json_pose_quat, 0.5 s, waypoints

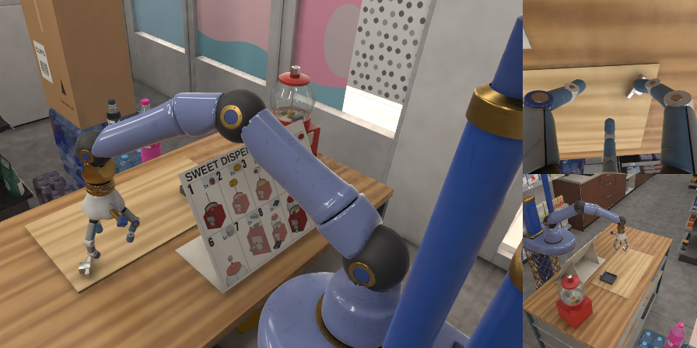R 612 213 79, 2 4 -100, 55 84 5, 80, tips 0 -48 146, 42 24 146, -42 24 146. Base. Camera -111 508 766, 54 -63 -56, -73 -68 5
{"arm": {"position": [0.612, 0.213, 0.079], "rotation": [0.005, 0.285, 0.958, 0.024], "gripper": 0.080, "thumb": [0.000, -0.048, 0.146], "index": [0.042, 0.024, 0.146], "middle": [-0.042, 0.024, 0.146]}, "base": [0.000, 0.000, 0.000]}

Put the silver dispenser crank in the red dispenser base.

{"arm": {"position": [0.612, 0.214, 0.079], "middle": [-0.042, 0.025, 0.147]}, "base": [0.000, 0.025, 0.001]}
